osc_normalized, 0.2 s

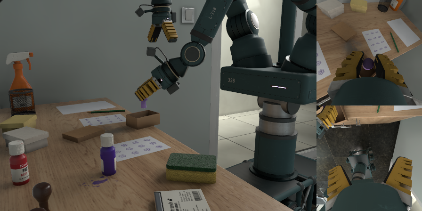R 465 -204 253, 0 0 -100, 0 -100 0, 87. L 629 -81 104, 59 -55 -59, -64 -77 7, 25. Camera 1072 672 268, -54 -81 -23, -83 56 -2

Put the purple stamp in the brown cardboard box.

[0.000, 0.000, 0.000, 0.000, 0.000, 0.000, -1.00, -0.056, -0.027, -0.016, 0.001, -0.001, -0.051, 0.56]
